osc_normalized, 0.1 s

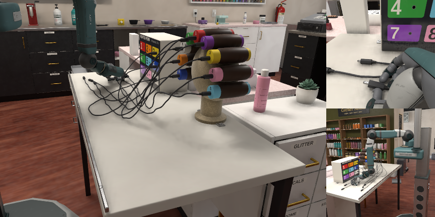R 528 304 -3, 17 66 -73, 98 -20 4, 6, tips 19 32 106, 18 63 108, 6 43 73. Camera 254 -1036 370, 34 87 -36, 93 -36 2

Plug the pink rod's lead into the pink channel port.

[0.002, 0.001, -0.001, 0.000, 0.000, 0.000, 0.87, -0.001, -0.014, 0.000, -0.001, -0.014, -0.002, 0.000, 0.000, 0.000]
